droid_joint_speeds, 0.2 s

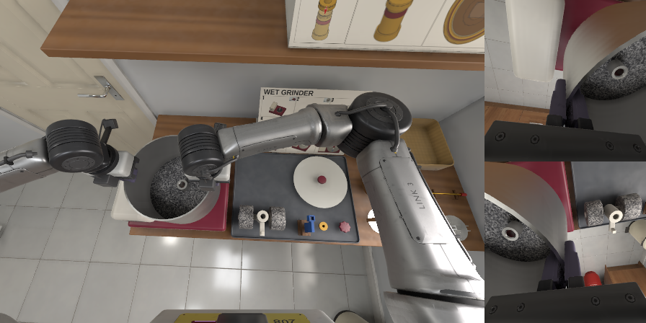R joints 82 7 -89 112 -97 92 -72, 354 75 1193, 0 0 -100, -4 -100 0, 4. L joints 83 71 -89 134 84 -87 62, 363 301 1194, 0 0 -100, -3 -100 0, 4. Torso joints 549. Base. Head 0 69. Camera 215 0 1672, 36 0 -93, 0 -100 0

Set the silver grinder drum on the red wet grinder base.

[-0.14, 0.00, -0.15, -0.04, -0.19, -0.11, -0.03, 1.00, -0.21, -0.02, -0.10, -0.05, -0.25, 0.17, 0.00, 1.00, 0.000, 0.000, 0.000, 0.00, 0.00, 0.00]
